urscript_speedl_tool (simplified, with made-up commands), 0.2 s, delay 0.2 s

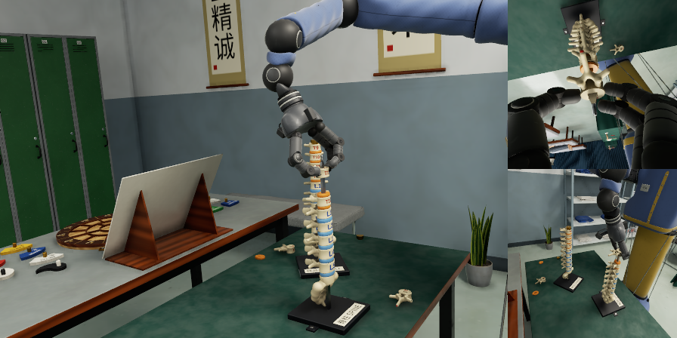R 158 220 1102, 37 89 -27, 77 -13 63, 29, tips 0 -28 159, 15 26 161, -15 19 158. Base. Camera 596, -1 18 98, 100 7 0

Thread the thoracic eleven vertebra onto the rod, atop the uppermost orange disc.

speedl(in_tool([0.022, -0.006, 0.046, 0.00, 0.00, 0.00]), a=5)
rq_move(231)
set_thumb([0.000, 0.000, 0.000])
set_index([0.000, 0.000, 0.000])
set_middle([0.000, 0.000, 0.000])
set_base([0.000, 0.000, 0.00])
